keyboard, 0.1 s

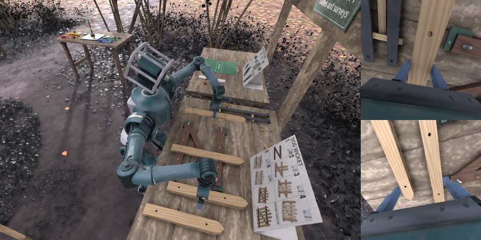R 114 777 350, 0 100 0, 24 0 97, 110. L 273 849 984, 0 100 0, -24 0 -97, 49. Base. Camera 922, 1 68 73, 100 -2 0

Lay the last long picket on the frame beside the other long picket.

L> a7 r5 s22 x10
